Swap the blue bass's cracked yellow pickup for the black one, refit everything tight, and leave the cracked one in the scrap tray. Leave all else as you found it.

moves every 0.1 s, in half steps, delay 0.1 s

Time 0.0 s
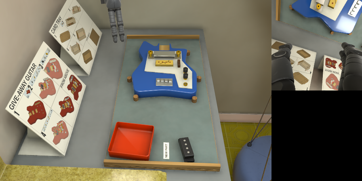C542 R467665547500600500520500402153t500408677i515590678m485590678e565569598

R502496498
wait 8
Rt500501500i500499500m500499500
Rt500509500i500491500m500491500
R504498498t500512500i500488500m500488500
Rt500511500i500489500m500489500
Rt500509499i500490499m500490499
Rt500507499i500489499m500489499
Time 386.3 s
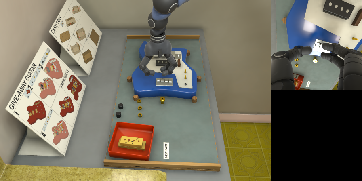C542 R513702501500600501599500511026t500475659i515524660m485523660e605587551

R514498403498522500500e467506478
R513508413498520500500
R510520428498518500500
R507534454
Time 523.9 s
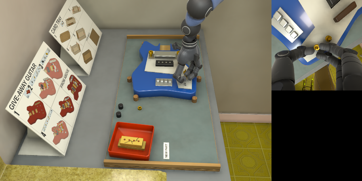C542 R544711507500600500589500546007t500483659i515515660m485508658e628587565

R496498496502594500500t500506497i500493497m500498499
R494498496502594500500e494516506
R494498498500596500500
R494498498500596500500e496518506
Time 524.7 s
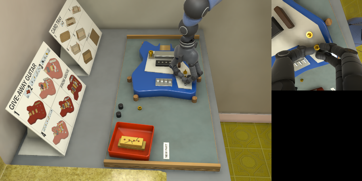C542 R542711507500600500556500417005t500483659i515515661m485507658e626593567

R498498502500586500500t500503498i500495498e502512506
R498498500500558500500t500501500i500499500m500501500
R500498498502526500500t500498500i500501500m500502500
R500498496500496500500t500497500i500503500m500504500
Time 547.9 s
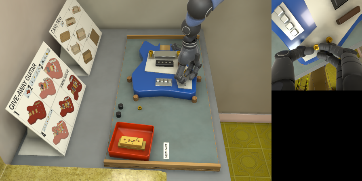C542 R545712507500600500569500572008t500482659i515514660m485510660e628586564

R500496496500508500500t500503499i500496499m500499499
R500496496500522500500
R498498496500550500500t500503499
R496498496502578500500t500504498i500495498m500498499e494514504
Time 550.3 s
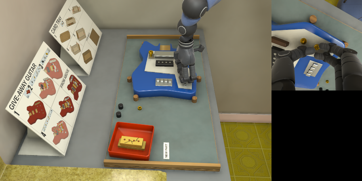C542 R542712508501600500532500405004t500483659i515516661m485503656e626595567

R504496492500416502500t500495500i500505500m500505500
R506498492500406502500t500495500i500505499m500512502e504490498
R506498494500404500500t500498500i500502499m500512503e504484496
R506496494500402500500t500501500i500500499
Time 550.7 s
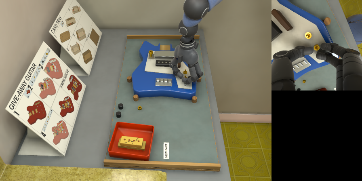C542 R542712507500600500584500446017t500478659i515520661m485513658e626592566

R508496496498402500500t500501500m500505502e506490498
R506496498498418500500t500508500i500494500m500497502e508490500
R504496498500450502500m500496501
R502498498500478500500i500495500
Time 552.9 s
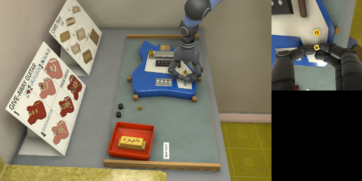C542 R543712507500600500593500463004t500483659i515515661m485504656e626591566

R500498500500558500500e498512504
R500498500502558500500
R500498500502560500500
R500498500500560500500
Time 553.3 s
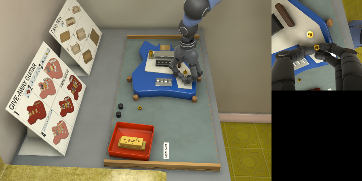C542 R542712507500600500569500428004t500483659i515515661m485504656e626593567

R500498502500558500500e502512506
R500498502500560500500
R500498500502560500500t500510495i500488495m500498500
R502498500502556500500
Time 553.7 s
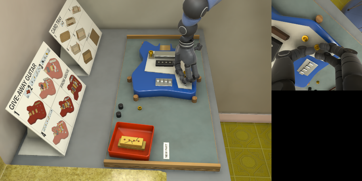C542 R542712508500600500532500405003t500484659i515515661m485504656e626595568

R502498500500536500500e500506502
hold
hold
hold
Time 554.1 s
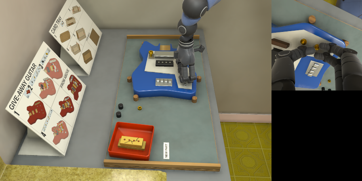C542 R542711508500600500522500402002t500484660i515515662m485503656e626595568

R500498498
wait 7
R502498496500498500500t500507495i500490495
R502500496500496500500t500502499i500497499
R502500496502486500500t500499500i500501500m500501500
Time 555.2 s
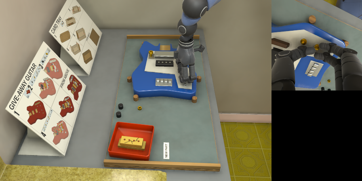C542 R542712508500600500523500403003t500484659i515515662m485503656e626595568

R502500494502472500500t500498500i500502500m500502500
R504500494500444500500t500496500i500504500m500504500
R504498494498418500500t500495500i500505500m500505500e504490498
R506496494500406502500t500494499i500504499m500513502
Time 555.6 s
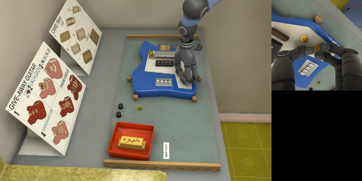C542 R542712508501600500559500420009t500481659i515518662m485506656e626594567

R506496492500404502500t500498499i500501499m500513503
R506498492500404500500m500510503e500490496
R506498496500404500500t500502500e502484494
R506496498500418500500t500508500i500494499m500497501
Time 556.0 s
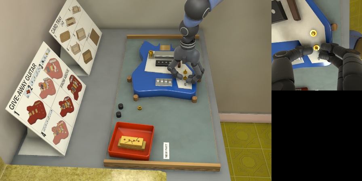C542 R543712507500600501598500480018t500478658i515520661m485518659e626590566

R504496498498450500500t500507500m500496501
R504498498500476500500i500494500
R504498498500492500500t500499499i500495500m500495500
Ri500500499m500495500
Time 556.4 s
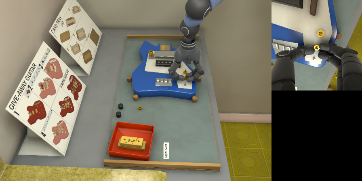C542 R543712507500600500600500505009t500483659i515514661m485514660e627589566

Rt500499499i500501499m500495500
Rm500495500
R500498496500504500500t500503499i500497500m500499499
R500498496500514500500t500507497i500494498m500498497
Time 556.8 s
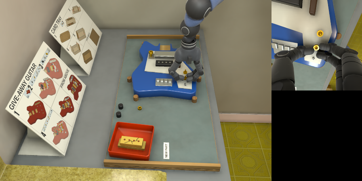C542 R544712507500600500600500502007t500482658i515514660m485508660e627590566

R500498498500528500500t500510495i500491496m500496496
R498498498502544500500i500491496e498506502
R498498498502554500500m500496499
R498498498500558500500m500498500
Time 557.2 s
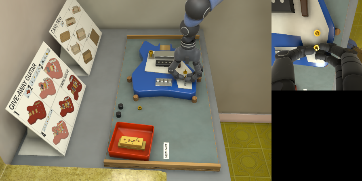C542 R543712507500600501596500474004t500483658i515514660m485505656e626590566

R498498498500558500500e500512506
R498498496500558500500
R498498496500552500500
R500498496500536500500
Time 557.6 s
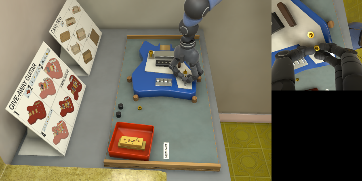C542 R542712508500600500576500435003t500484658i515515661m485504657e626593567

R502498496500492500500
hold
Rt500509496i500489495m500499500
R500496496
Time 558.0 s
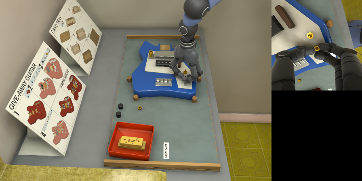C542 R542712508500600500580500440002t500485658i515514661m485503657e627593567

Ri500489495
Rt500510495i500487493m500498499
R500498494500508500500t500513493i500484492m500496498
R500498494500516500500t500513492i500484491
R500498496502524500500t500514492i500483491m500496498e500504502
R500498496502530500500
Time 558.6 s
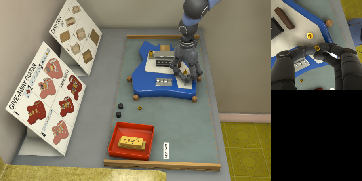C542 R542711508500600500573500432000t500485659i515515661m485500655e626593567

R500498494500524500500i500482490
R500498494500516500500
R500498494500514500500
R500498492500512500500
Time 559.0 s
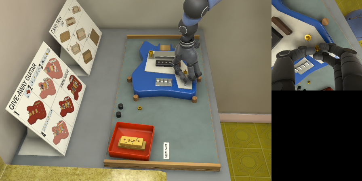C542 R542711508501600500562500422000t500485659i515514661m485499655e626594567

R500498492500512502500
R500498492500512502500
R500498492500512500500t500515491i500485492
R498498492500512500500e496500498
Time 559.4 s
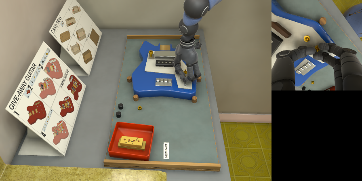C542 R542711508500600500556500417000t500485659i515513661m485499655e627595568

R498498492500512500500
R498498492500512500500
R498498492500512500500
R498498492500512500500
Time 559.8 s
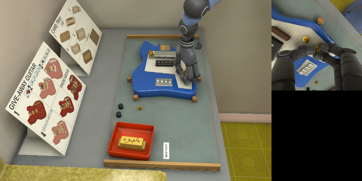C542 R543711509500600500548500412000t500485659i515513662m485499655e627594568

R498498492500512500500
R498498492500512500500
R498498492500512502500
R499498490500510502500
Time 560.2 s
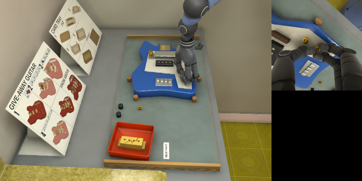C542 R543711509500600500540500408000t500486659i515513661m485499655e627595568

R499498490500510500500
R496498492500514500500
R496498492502522500500
R496498492502530500500
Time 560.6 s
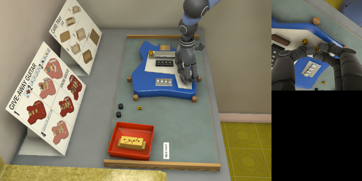C542 R543711509501600500529500404000t500486659i515512661m485499655e627596568

R496498492500534502500e500506502
R496498492500532502500
R496498492500520500500
R500498498500498500500
